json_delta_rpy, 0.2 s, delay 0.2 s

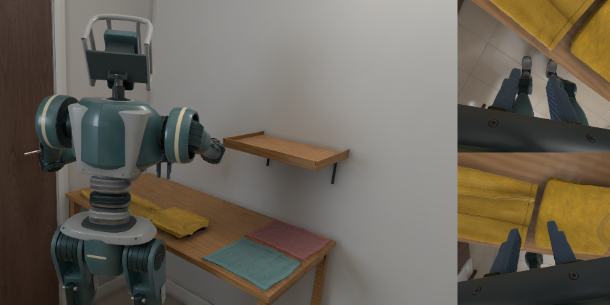R 503 -17 197, 1 -1 -100, -10 -99 1, 37. L 366 115 196, 2 -1 -100, -11 -99 1, 36. Base. Camera -1123 -504 754, 96 11 -24, 14 -99 8

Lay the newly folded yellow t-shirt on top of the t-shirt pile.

{"right": {"position": {"x": 8.7, "y": 2.7, "z": 6.8}, "rotation": {"roll": 0.5, "pitch": 0.2, "yaw": -6.3}}, "left": {"position": {"x": 8.3, "y": -10.2, "z": 5.4}, "rotation": {"roll": 0.7, "pitch": 0.1, "yaw": -6.8}}}
